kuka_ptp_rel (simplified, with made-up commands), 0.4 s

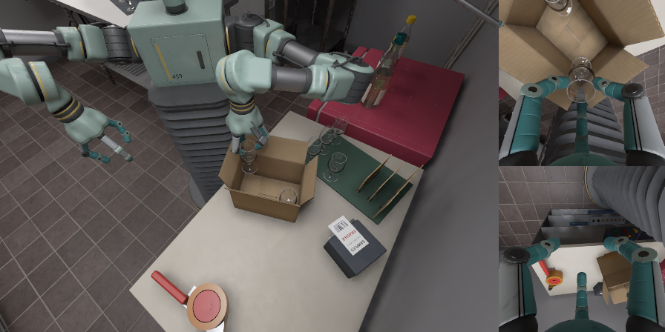R joints 129 50 -117 125 -87 81 113, 390 -185 260, 2 21 -98, -35 92 19, 75, tips 0 -45 146, 40 23 146, -39 23 146. L joints 91 42 -71 126 -127 134 1, 385 180 236, 0 0 -100, 83 -56 0, 40, tips 0 27 147, 25 -14 146, -24 -14 147. Torso joints 406. Base. Camera 800 198 754, -55 -2 -83, 5 100 -6

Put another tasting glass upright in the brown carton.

R: GRIP(75.2)
L: PTP_REL {A1 -6.28, A2 0.91, A3 -2.77, A4 1.99, A5 -4.25, A6 -5.24, A7 2.76}
L: GRIP(24.8)
